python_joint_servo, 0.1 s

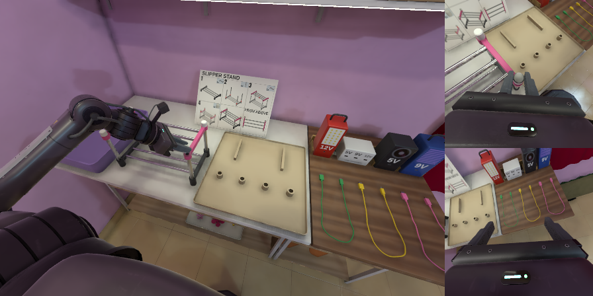R joints 68 116 -47 142 -57 6 -47, 411 -346 344, 67 11 -73, 0 -99 -15, 110. L joints -26 65 39 121 -69 0 -110, 461 344 227, 57 -39 -73, -57 -82 0, 23. Torso joints 731. Base. Head 26 45. Camera 125 36 664, 63 31 -71, 44 -90 0
right.servo_j([1.195, 2.031, -0.816, 2.483, -0.989, 0.106, -0.829])
right.gripper.move(0.110)
left.servo_j([-0.459, 1.131, 0.687, 2.111, -1.204, -0.003, -1.924])
left.gripper.move(0.023)
torso.move(0.731)
base.move(0.000, 0.000, 0.000)
head.move(0.459, 0.792)

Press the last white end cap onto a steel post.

left.servo_j([-0.461, 1.127, 0.687, 2.114, -1.203, -0.005, -1.925])
left.gripper.move(0.000)
